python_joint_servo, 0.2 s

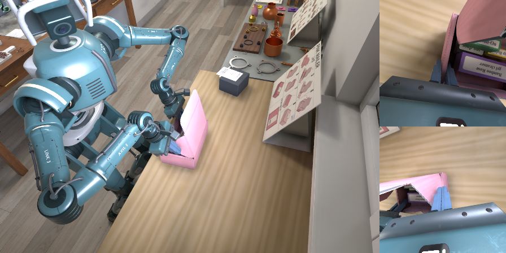R joints 75 54 -80 129 61 -75 76, 429 -143 131, 41 21 -89, 5 -98 -21, 0. L joints 76 35 -102 126 39 -83 95, 400 89 39, 48 -3 -88, -7 -100 0, 9. Torso joints 331. Base. Camera 637 -658 862, -19 65 -74, 97 23 -5
right.servo_j([1.305, 0.944, -1.392, 2.251, 1.070, -1.312, 1.324])
right.gripper.move(0.000)
left.servo_j([1.318, 0.609, -1.782, 2.204, 0.687, -1.444, 1.653])
left.gripper.move(0.009)
torso.move(0.331)
base.move(0.000, 0.000, 0.000)

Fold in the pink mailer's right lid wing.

right.servo_j([1.302, 0.928, -1.400, 2.275, 1.023, -1.327, 1.360])
right.gripper.move(0.005)
left.servo_j([1.307, 0.607, -1.790, 2.193, 0.684, -1.428, 1.652])
left.gripper.move(0.000)
torso.move(0.329)
